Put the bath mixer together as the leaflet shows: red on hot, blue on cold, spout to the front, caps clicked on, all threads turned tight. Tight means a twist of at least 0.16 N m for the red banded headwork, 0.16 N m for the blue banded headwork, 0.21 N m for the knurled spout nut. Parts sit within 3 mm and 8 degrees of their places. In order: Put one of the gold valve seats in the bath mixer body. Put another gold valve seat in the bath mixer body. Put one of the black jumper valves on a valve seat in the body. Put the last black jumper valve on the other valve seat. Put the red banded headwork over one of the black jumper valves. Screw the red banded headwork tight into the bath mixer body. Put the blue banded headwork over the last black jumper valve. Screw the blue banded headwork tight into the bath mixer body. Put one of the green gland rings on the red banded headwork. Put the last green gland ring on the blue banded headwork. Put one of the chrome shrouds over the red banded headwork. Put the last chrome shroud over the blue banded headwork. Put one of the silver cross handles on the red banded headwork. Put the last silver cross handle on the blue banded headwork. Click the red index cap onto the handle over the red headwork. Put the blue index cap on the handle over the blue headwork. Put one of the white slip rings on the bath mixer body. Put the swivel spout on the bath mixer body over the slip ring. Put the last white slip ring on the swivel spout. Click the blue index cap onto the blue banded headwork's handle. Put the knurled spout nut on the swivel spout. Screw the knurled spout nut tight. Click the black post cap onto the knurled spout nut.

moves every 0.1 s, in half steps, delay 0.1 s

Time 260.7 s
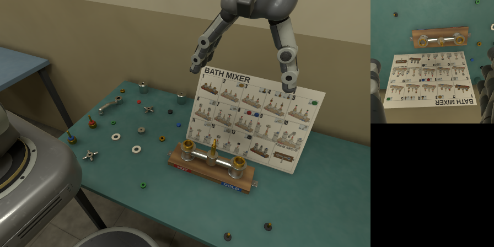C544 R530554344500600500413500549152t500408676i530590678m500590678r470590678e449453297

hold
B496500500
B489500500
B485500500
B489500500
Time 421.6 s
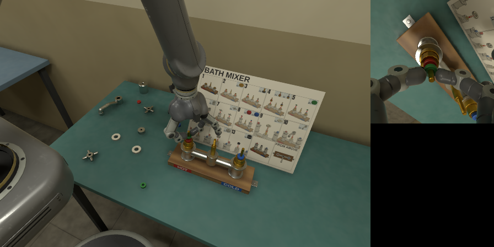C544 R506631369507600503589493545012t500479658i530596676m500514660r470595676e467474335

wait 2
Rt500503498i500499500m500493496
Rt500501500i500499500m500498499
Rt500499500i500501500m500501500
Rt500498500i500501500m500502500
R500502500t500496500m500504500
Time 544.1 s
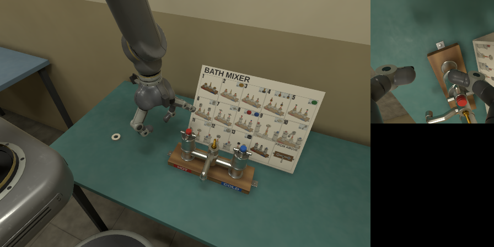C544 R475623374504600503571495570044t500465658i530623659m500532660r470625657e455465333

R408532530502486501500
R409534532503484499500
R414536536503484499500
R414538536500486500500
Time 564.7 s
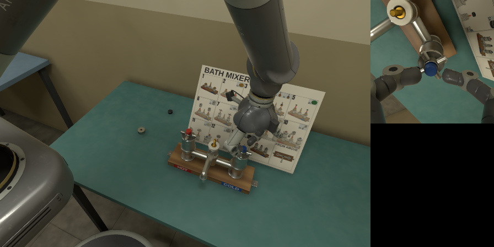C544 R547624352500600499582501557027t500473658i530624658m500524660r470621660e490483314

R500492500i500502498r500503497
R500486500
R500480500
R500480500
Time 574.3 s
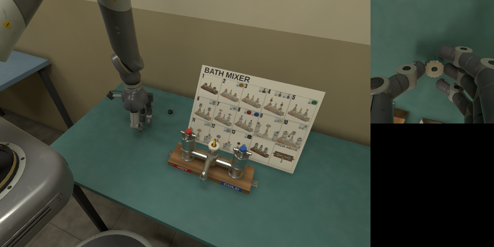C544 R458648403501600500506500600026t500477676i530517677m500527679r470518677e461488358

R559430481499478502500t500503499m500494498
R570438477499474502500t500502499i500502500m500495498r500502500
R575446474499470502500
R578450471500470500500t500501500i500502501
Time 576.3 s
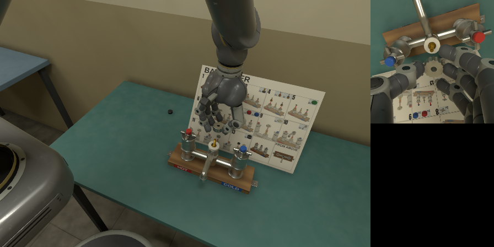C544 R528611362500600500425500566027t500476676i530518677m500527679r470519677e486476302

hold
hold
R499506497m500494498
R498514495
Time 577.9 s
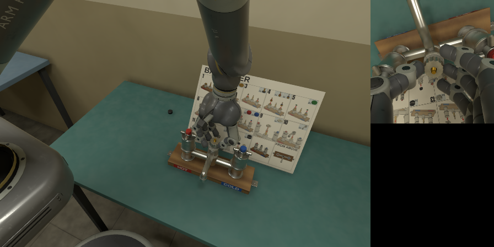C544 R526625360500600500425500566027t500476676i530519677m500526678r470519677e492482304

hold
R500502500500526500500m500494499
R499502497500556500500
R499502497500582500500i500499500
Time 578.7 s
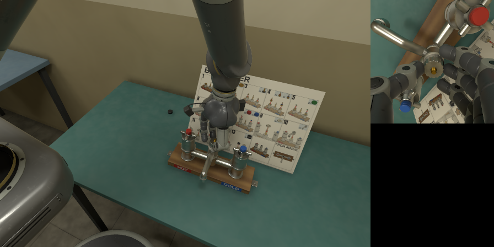C544 R526625359500600500507500600027t500476676i530518677m500526678r470519677e486479313

R496502499500610500500i500501500m500495499
R497502501500612500500
R497502501500610500500t500503499
R497500501500610500500m500494499
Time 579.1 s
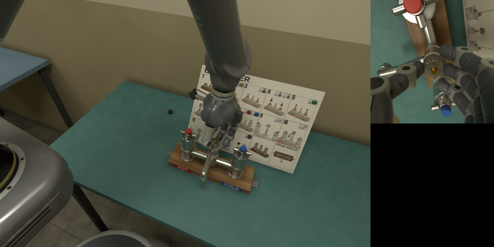C544 R525625360500600500573500568027t500476676i530518677m500527678r470519677e482477319

R497502501500610500500e481496531
R497502501500610500500
R499500502501610498500
R499500502501608498500
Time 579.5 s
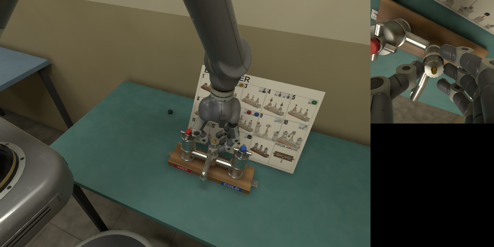C544 R525625360500600500599500489027t500476676i530519677m500527678r470519677e478476326

R499500502500608500500
R501502503500610500500
R501502503500610500500
R501500503500608500500e479508535
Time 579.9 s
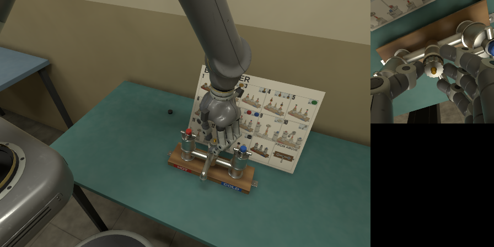C544 R525625360501600500548500412027t500476676i530519677m500526679r470520677e470477338

R502502501500608500500
R502500501500610500500
R502500501500606500500
R502502501500588500500t500505498
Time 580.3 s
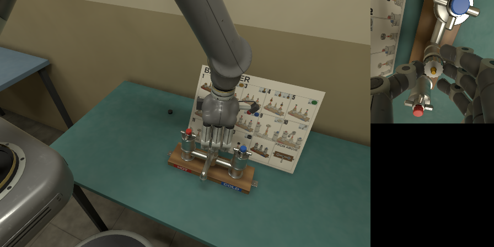C544 R526625361500600500466500406027t500476676i530519677m500526679r470520677e465479346

R502500501498564499500
R500500500498534499500
Ri500499500m500493498r500499500
hold
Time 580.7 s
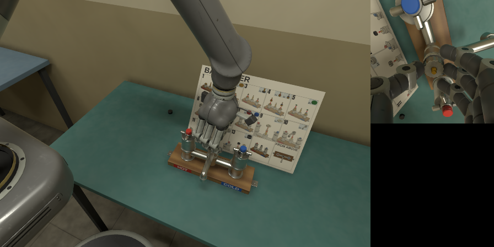C544 R526625361500600499431499427027t500476676i530519677m500526679r470520677e463481350

Rt500505499
R500500500t500504499m500495499
Rt500501500m500498500
Rt500499500i500501500m500501500r500501500
Rt500498500i500503500m500502500r500503500
Rt500496500i500505500m500503500r500505500
Rt500495500i500506500m500504500r500506500
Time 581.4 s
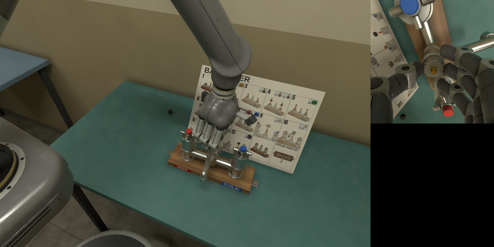C544 R526625361500600499432499427029t500475676i530519677m500528679r470519677e463481350

Rt500494500i500509501m500505500r500508501
Rm500501500r500507501
Rm500499499
Ri500503500
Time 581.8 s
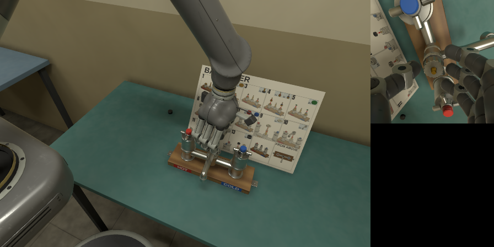C544 R526625361500600499432499427039t500469676i530528678m500532679r470528678e463481350

R500500500500496500500
R500500500500474500500
R498498499500448500500
R498498499500422500500e521486463
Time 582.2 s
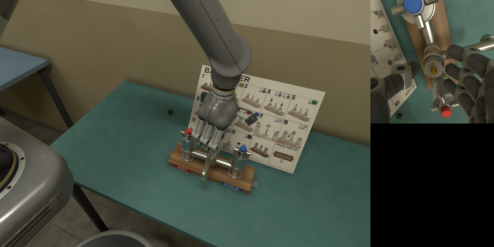C544 R526625361500600499443499418038t500468676i530530678m500530678r470529678e464480348

R498498499500400500500
R498498499502392501500
R497500501502390501500
R498500499500390500500
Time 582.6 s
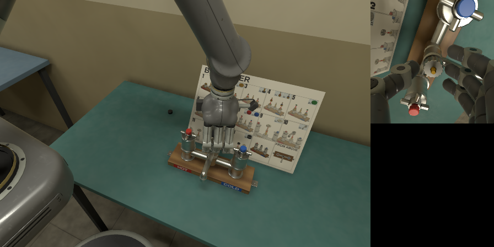C544 R525625361501600500517500401038t500468676i530530678m500530678r470529678e470477338

R497500497500392500500
R497500497499392502500
R499500497499392502500
R501500498500392500500e528498457
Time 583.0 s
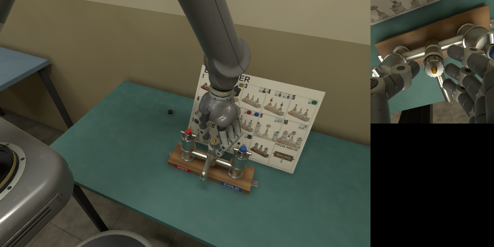C544 R525625360501600500579499439038t500468676i530530678m500530678r470529678e473476333

R501500498500392500500
R501500496500392500500
R501500498499392502500
R501500498499392502500
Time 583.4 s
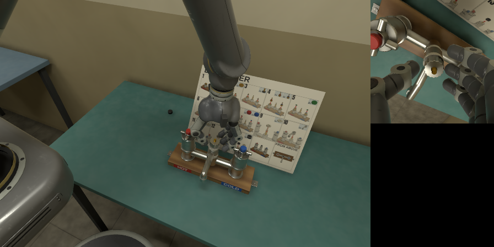C544 R525625360501600500595499530038t500468676i530530678m500530678r470529678e480476322

R503500499502392501500
R501500498500390500500
R501500498500390500500
R502500501499392502500
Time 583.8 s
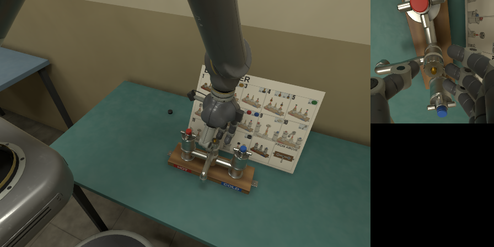C544 R525625359501600500540499592038t500468676i530530678m500530678r470529678e485478314

R504500500499392502500
R502500501500390500500e524516462
R502500501500396500500
R502500501500414500500
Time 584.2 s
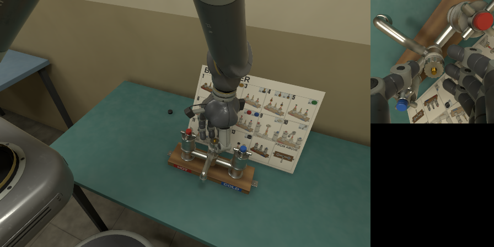C544 R526625360500600500457500590038t500468676i530530678m500530678r470529678e490481306

R501500503500436500500t500505500i500496500m500496500r500496500
R501500503500464500500t500506500i500495500m500495500r500495500
R500500500i500495500r500495500
Rt500506500i500495500m500499500r500495500
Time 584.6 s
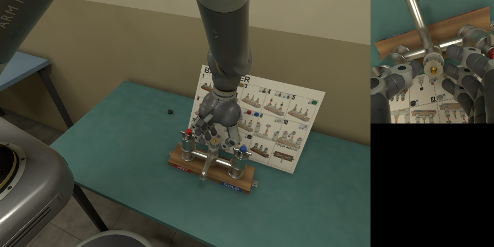C544 R526625360500600500425500566033t500471676i530528678m500528678r470527678e492482304

Ri500495500m500501500r500495500
Rt500504498i500498499m500497499r500498499
Rt500512495i500495498m500492498r500495498
Rt500519492i500492497m500487497r500492497
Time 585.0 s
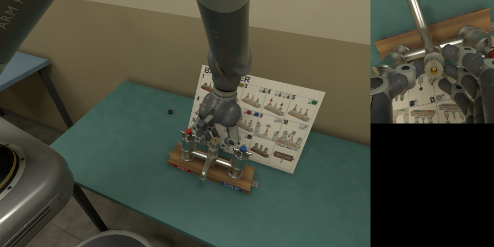C544 R526625360500600500425500566028t500476676i530522678m500527678r470522678e492482304

R500500500500504500500i500493498
R497498501500526500500i500495499m500487497
R496498500500552500500t500515494m500485496r500497499
R496500500500580500500t500513495m500486496r500499500
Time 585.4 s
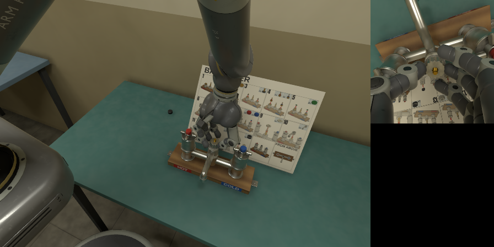C544 R526625359499600500435500576025t500479675i530515675m500528678r470514675e491482305

R496500500500602500500t500511496i500501500r500500501
R495498502498610499500t500510497i500502501m500488497r500502501
R497498503498610499500t500509497m500489497
R497500503500610500500t500508497i500502501r500502500e479488530
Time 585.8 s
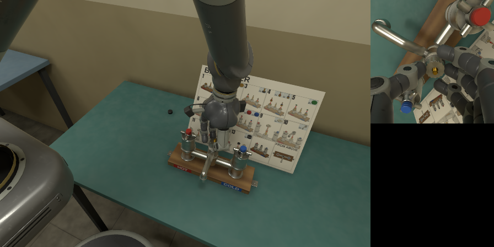C544 R526625359500600500507500600026t500478675i530516676m500527678r470515676e486479313

R497500503501610498500t500508498
R497500503500612500500t500507498i500502501m500490498r500502501
R499500504500610500500
R499500502500610500500t500507498
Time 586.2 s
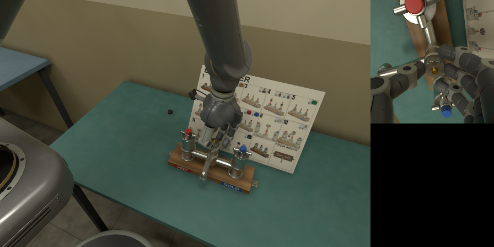C544 R525625359500600501580500560026t500478676i530517677m500527678r470517676e481477320

R499500502500610500500t500506498i500501500m500491498e478496534
R499500502498610499500i500501500r500501500
R499500502498610499500t500505498m500492498
R501500503500608500500i500501500
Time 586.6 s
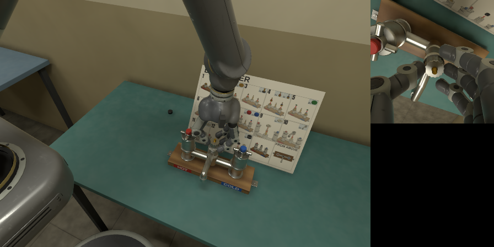C544 R525625360500600500598500479026t500478676i530519677m500527679r470518677e476476329

R501500503500608500500r500501500
R502500501500608500500m500491498e479502535
R502500501501608498500t500507498
R502500501498610499500i500499500r500499500
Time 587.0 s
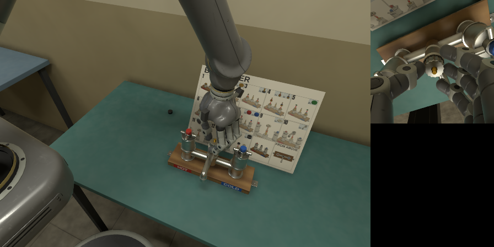C544 R525625361500600500549500413026t500477676i530519677m500526679r470518677e471477337

R502500501498610499500t500508498
R502500501500608500500t500509497m500491497e478510534
R503500499500604500500r500499500
R501500498500588500500t500507498
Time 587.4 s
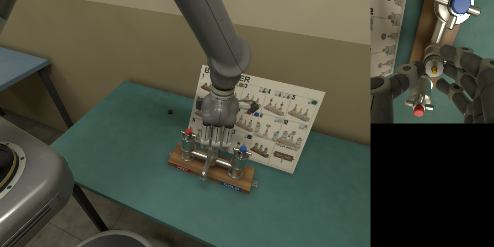C544 R526625361500600500466500406026t500477676i530518677m500526679r470518677e466480346

R501500498498566499500t500506498m500492498
R501500498498534499500r500501500
R499500497500510500500i500501500
Rt500505499
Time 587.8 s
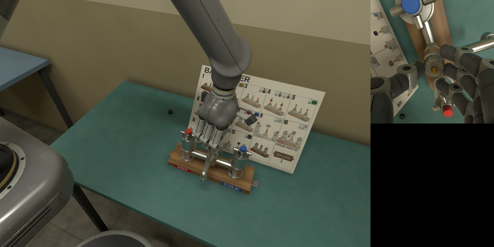C544 R526625361500600499432499427026t500477676i530518677m500527679r470517677e463481350

hold
Rt500504499m500494498
Rt500502499m500498499
Rt500500499m500501500
Rt500498500i500502500m500503500r500502500
Rt500497500i500504500m500504500r500504500
